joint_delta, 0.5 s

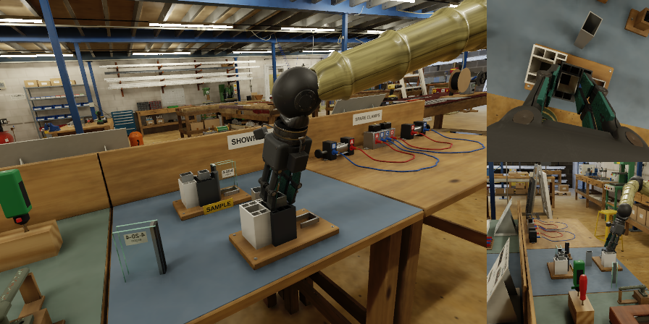R joints 122 47 57 115 -93 -67 -108, 743 -208 124, 33 -4 -94, -11 -99 0, 40. Torso joints 570. Camera 348 118 350, 82 -50 -27, -54 -83 -9

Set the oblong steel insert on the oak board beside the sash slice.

R508476511430539477484515
